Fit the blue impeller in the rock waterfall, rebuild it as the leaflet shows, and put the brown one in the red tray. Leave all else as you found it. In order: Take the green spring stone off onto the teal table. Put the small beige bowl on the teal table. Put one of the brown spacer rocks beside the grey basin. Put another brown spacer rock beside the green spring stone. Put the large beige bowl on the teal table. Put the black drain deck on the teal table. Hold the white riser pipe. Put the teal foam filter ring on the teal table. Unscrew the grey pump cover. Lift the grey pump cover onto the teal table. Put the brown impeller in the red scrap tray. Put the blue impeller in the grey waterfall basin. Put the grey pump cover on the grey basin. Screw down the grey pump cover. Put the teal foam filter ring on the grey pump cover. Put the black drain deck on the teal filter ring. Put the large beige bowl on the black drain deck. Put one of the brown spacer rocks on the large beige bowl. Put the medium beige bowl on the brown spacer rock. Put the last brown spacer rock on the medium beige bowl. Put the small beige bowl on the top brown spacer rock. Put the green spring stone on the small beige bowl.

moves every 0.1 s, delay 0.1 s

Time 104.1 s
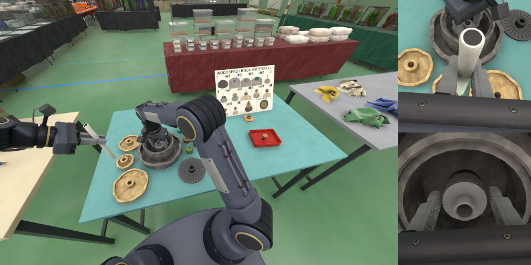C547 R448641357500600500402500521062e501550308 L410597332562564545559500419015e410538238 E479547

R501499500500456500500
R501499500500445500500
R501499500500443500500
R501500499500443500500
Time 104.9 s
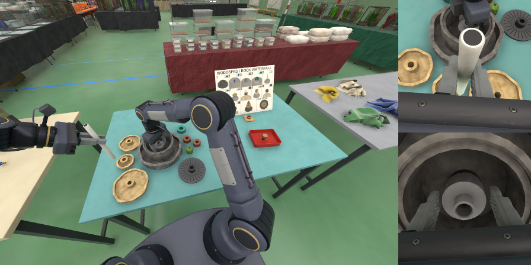C547 R448641357500600500469500405062e510552319 L410597332562564545559500419015e410538238 E479547

R501500499500443500500
R501499499500443500500
R501499500500444500500
R501499500500442500500
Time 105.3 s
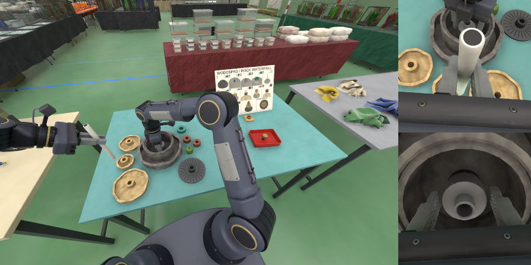C547 R448641357500600500539500408062e513554322 L410597332562564545559500419015e410538238 E479547

R501500499500442500500
R501500499500444501500
R501500499500444501500
R501499500500444500500
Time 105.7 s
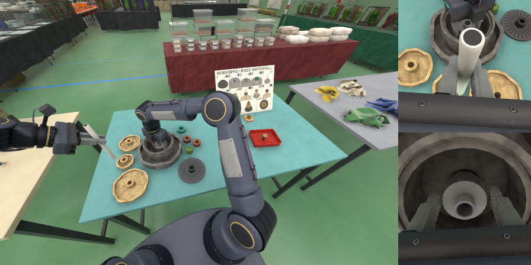C547 R448641357500600500597500477062e517558328 L410597332562564545559500419015e410538238 E479547

R501499499500443500500
R501499499500443500500
R501500499500446500500
R501500500500466500500
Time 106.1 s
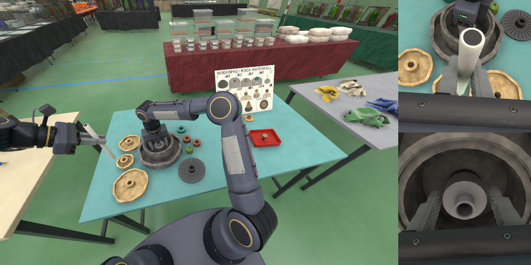C547 R448641357500600500582500557062e520561332 L410597332562564545559500419015e410538238 E479547

hold
hold
hold
hold
R501499499500500500460
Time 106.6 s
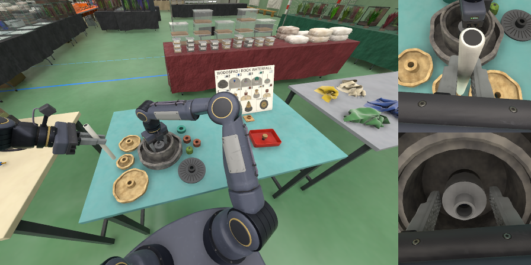C547 R448641357500600500570500572062e520562333 L410597332562564545559500419015e410538238 E479547

R501499499500500500460
R500499499500500500460
R500499500500500500460
R501499500500500501490
R501499500500500501490
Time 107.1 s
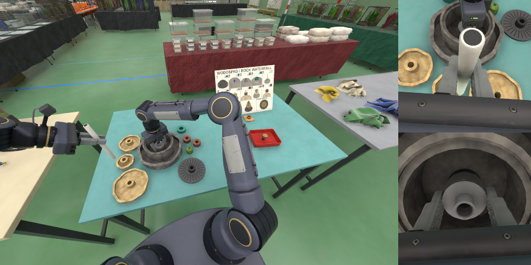C547 R448641357500600500570500572051e520562333 L410597332562564545559500419015e410538238 E479547

R501499500500504500490
R500499500500523500500
R500499500500543500500
R501500500500554500500
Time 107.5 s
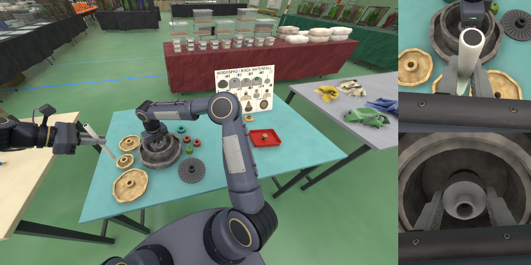C547 R448641357500600500584500555051e519560331 L410597332562564545559500419015e410538238 E479547

R501500500500556500500
R501500500500558500500
R501500500500558500500
R501500500500557500500
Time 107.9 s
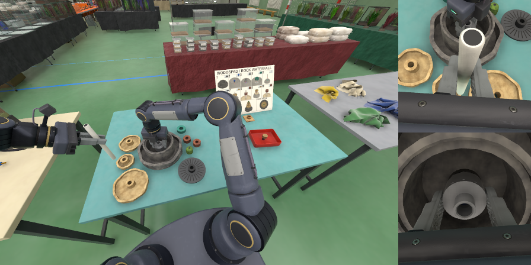C547 R448641357500600500599500487051e517558328 L410597332562564545559500419015e410538238 E479547

R501500500501556500500
R501500500500557500500
R501500500500557500500
R501500500500557500500
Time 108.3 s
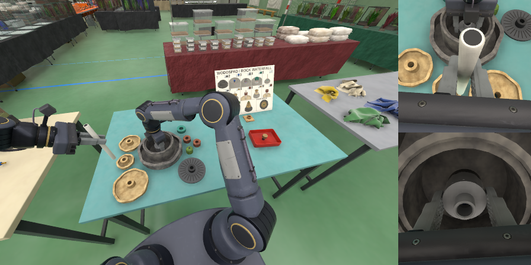C547 R448641357500600500549500413051e513554323 L410597332562564545559500419015e410538238 E479547

R501500499500557500500
R501500499500556500500
R501500499500556500500
R501500499500557500500
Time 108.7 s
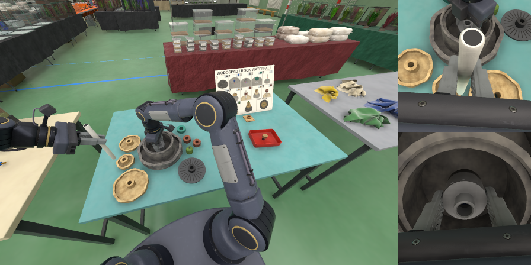C547 R448641357500600500479500402051e510552319 L410597332562564545559500419015e410538238 E479547

R501500499500557500500
R501500499500556500500
R501500499500556500500
R501500499500557500500
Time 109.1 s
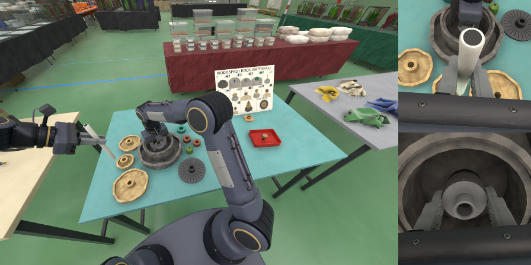C547 R448641357500600500414500449051e506551314 L410597332562564545559500419015e410538238 E479547

R501500499500557500500
R501500499500555500500
R501500499500556500500
R501500499500556500500
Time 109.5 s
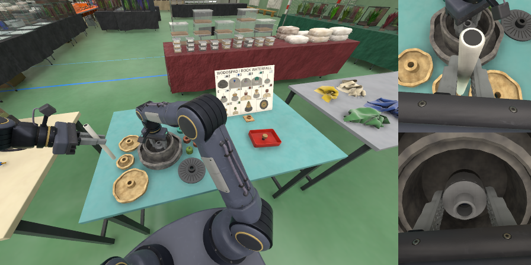C547 R448641357500600500407500537051e500550307 L410597332562564545559500419015e410538238 E479547

R501500499500554500500
R501500499500539500500
R501499499500524500500
R501499499500516500500
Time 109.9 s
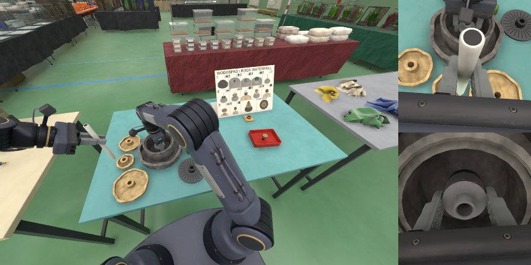C547 R448641357500600500450500587051e496550303 L410597332562564545559500419015e410538238 E479547

R501499499500514500500
R500499499500515500500
R500499499500514500500
R500499499500511500500
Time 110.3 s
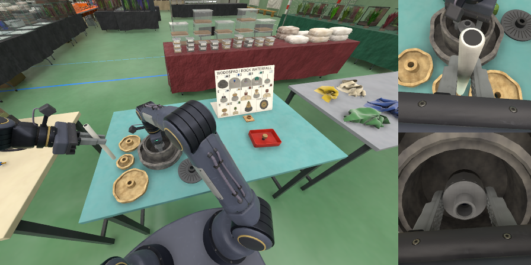C547 R448641357500600500467500594051e495550302 L410597332562564545559500419015e410538238 E479547

R500499499500508500500
R500499499500506500500
R501499499500505500500
R501499499500505500500
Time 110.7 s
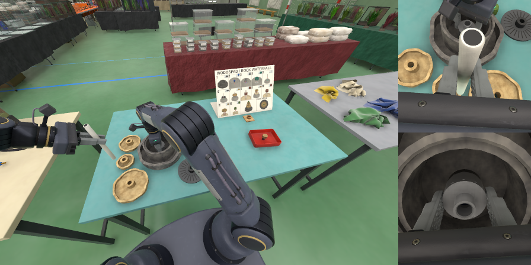C547 R448641357500600500479500598051e494551301 L410597332562564545559500419015e410538238 E479547

R500499499500505500500
R500499499500505500500
R500499499500506500500
R500499499500506500500
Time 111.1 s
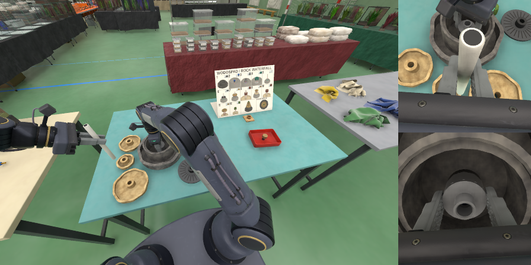C547 R448641357500600500485500599051e494551301 L410597332562564545559500419015e410538238 E479547

R501499499500499500500
hold
hold
hold
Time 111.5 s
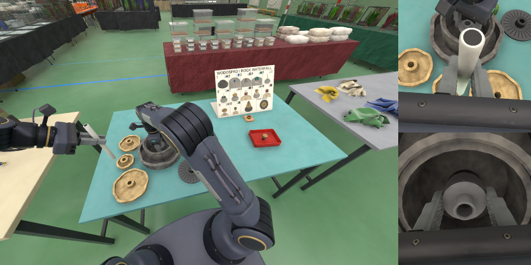C547 R448641357500600500485500599051e494551301 L410597332562564545559500419015e410538238 E479547

hold
R501499499500507500500
R501499499500513500517
R501499500500512500500
R502499500
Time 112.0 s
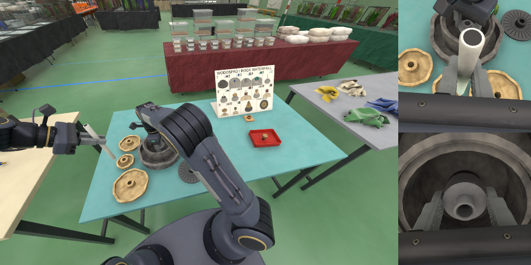C547 R448641357501600500492500600051e493551300 L410597332562564545559500419015e410538238 E479547

hold
hold
hold
hold
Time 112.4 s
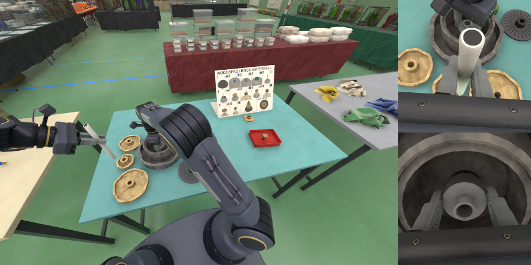C547 R448641357501600500497500600060e493551300 L410597332562564545559500419015e410538238 E479547

hold
R501497499
R501484499
R502469501500501501500
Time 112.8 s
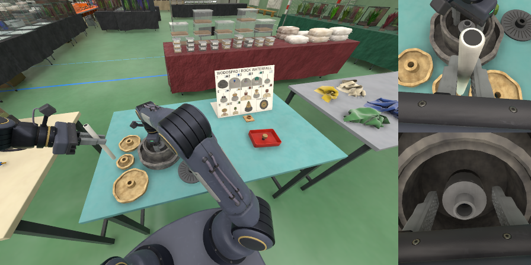C547 R448641357501600500498500600068e493551300 L410597332562564545559500419015e410538238 E479547

R505461506500504501500
R510462514500507500503
R517475526500507500500
R524489538500507500500
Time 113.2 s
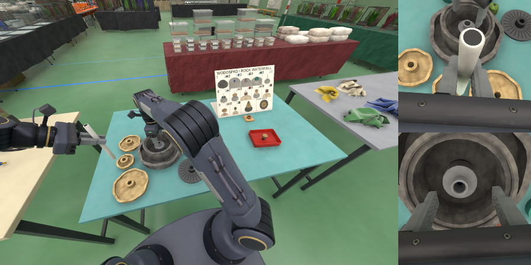C547 R451625361500600500505500600068e497548301 L410597332562564545559500419015e410538238 E479547

R527498542500507500500
R528500543500507500500
R527501542500507500500
R527503542500508500503
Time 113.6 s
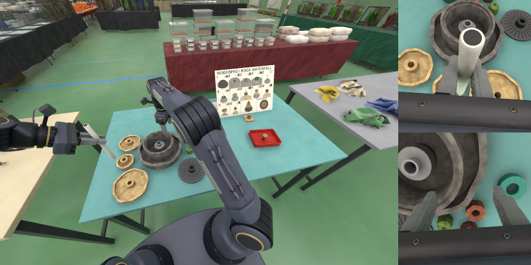C547 R461624379500600500515500599071e499554313 L410597332562564545559500419015e410538238 E479547

R524513538500508500500
R521523532501507500500
R514527522501506500500
R509524512501505501500
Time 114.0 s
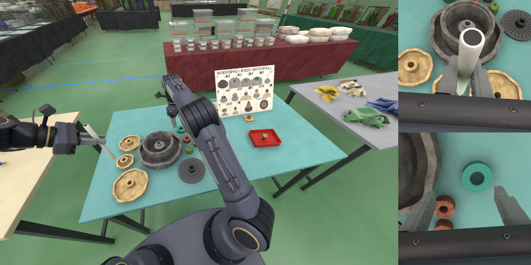C547 R471631394500600500526500597074e500562323 L410597331562564545559500419015e410538238 E479547

R504514505
hold
hold
hold
R501514499
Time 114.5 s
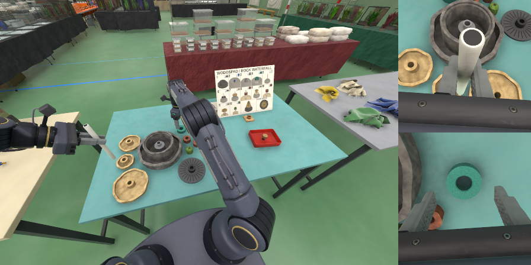C547 R472636396499600500529500596074e500563324 L410597331562564545559500419015e410538238 E479547

R501529499
R501533499
R500528499500500500500
R500516499
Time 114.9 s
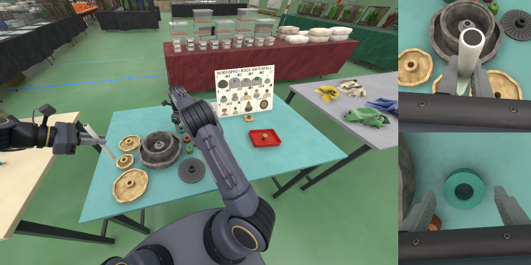C547 R472647396500600500529500596074e498566326 L410597331562564545559500419015e410538238 E479547

R501506499
R501500499500500500500
R501499499500500500473
hold
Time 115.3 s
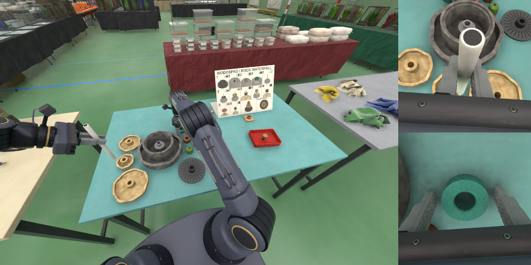C547 R472650396500600500529500596074e498567326 L410597331562564545559500419015e410538238 E479547

hold
hold
R501499500
hold
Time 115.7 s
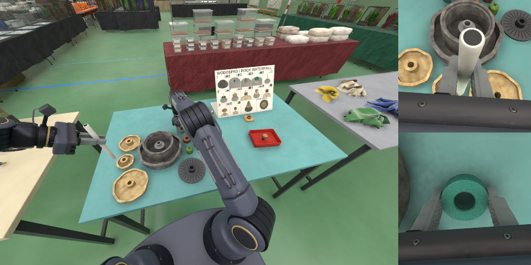C547 R472650396500600500529500596054e498567326 L410597331562564545559500419015e410538238 E479547

R501498499
R501493499
R501488499
R501484500
R500480500
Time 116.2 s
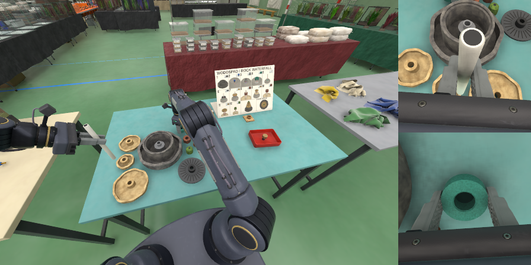C547 R472647396500600500529500596054e499565325 L410597331562564545559500419015e410538238 E479547

R500469499500498500500
R500457498500495500500
R496452491500492500500
R490456481500491500500
